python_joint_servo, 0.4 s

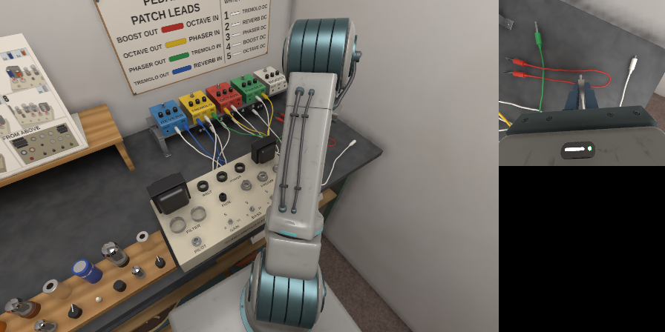R joints 38 37 -14 96 10 29 2, 467 -462 79, 19 -29 -94, -84 -54 0, 11. Torso joints 518. Base. Head -30 50. Camera -9 112 665, 56 -32 -76, -50 -87 0
arm.servo_j([0.659, 0.641, -0.236, 1.670, 0.174, 0.504, 0.036])
arm.gripper.move(0.011)
torso.move(0.518)
base.move(0.000, 0.000, 0.000)
head.move(-0.522, 0.866)

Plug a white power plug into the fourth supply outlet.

arm.servo_j([0.691, 0.574, 0.000, 1.758, 0.136, 0.476, -0.294])
arm.gripper.move(0.000)
